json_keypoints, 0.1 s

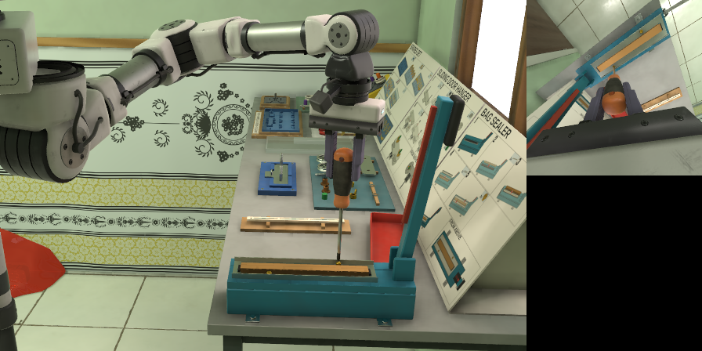R 700 -21 1063, 0 0 -100, -79 61 0, 31. Base. Camera 311 -921 1423, 25 90 -36, 96 -27 1
{"arm": {"points": [700.5, -20.5, 1182.7, 720.7, -36.3, 1062.7, 680.2, -4.8, 1062.8]}, "base": [0.0, 0.0, 0.000]}

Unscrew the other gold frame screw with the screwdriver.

{"arm": {"points": [701.1, -19.8, 1182.9, 708.4, -39.3, 1062.9, 693.6, -0.3, 1062.9]}, "base": [-0.1, 0.0, 0.000]}
